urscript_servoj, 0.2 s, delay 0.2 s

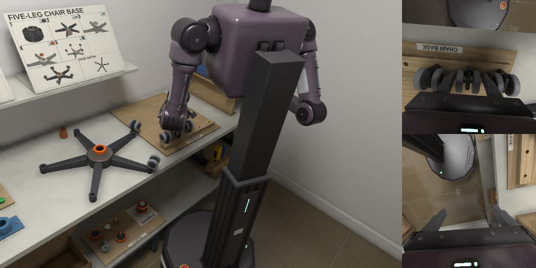R joints -41 2 -5 128 34 -87 45, 239 -245 176, 0 0 -100, 96 26 0, 110. L joints -6 9 -24 87 -25 -77 71, 361 100 61, 0 0 -100, -37 93 0, 65. Torso joints 901. Base. Camera -778 628 961, 70 -41 -58, -42 -90 13
servoj([-0.7093, 0.0333, -0.0830, 2.2384, 0.5978, -1.5195, 0.7912]) # right
rq_move(0) # right
servoj([-0.1015, 0.1489, -0.4117, 1.5238, -0.4376, -1.3525, 1.2336]) # left
rq_move(104) # left
set_torso([0.901])
set_base([0.000, 0.000, 0.0000])

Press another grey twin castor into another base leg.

servoj([-0.7095, 0.0343, -0.0839, 2.2387, 0.5981, -1.5193, 0.7922]) # right
servoj([-0.1024, 0.1471, -0.4074, 1.5252, -0.4401, -1.3563, 1.2318]) # left
rq_move(227) # left
set_base([0.000, 0.000, 0.0001])
